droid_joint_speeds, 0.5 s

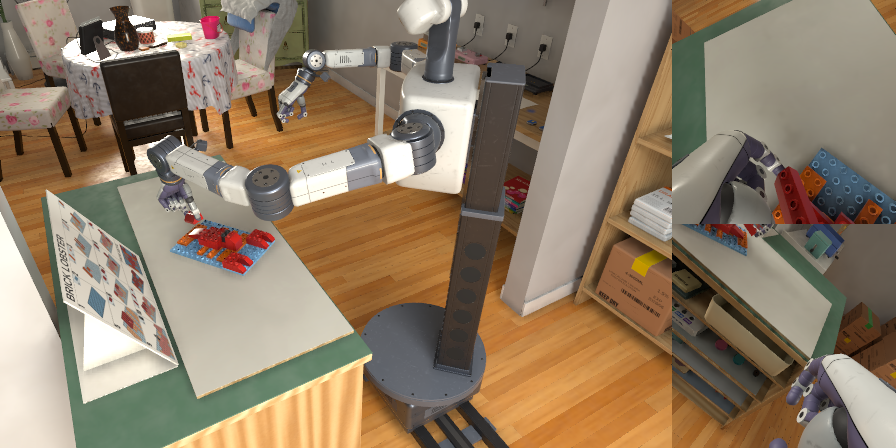R joints 76 66 -76 98 98 -58 -22, 562 -286 126, 0 0 -100, 64 77 0, 21, tips 17 22 107, 17 72 108, 6 44 74, -10 40 66, -21 39 60. L joints 78 36 -74 57 87 -78 -9, 661 273 81, -38 7 -92, -80 48 36, 39, tips 15 -9 125, 15 -82 125, 6 -44 64, -10 -41 57, -22 -41 51. Torso joints 661. Base. Camera -60 1284 888, 23 -78 -58, -96 -28 -1

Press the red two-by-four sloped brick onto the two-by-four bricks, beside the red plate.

[0.00, 0.00, 0.00, -0.01, 0.00, 0.01, -0.01, 0.78, 0.000, 0.000, 0.000, 0.000, 0.000, 0.000, 0.000, 0.000, 0.000, 0.000, 0.000, 0.000, 0.000, 0.000, 0.000, -0.11, 0.22, 0.14, 0.26, 0.33, 0.02, -1.18, 0.75, 0.000, 0.000, 0.000, 0.000, 0.000, 0.000, 0.000, -0.002, -0.003, 0.001, -0.002, -0.002, -0.001, -0.002, -0.001, 0.002, 0.000, 0.000, 0.000]
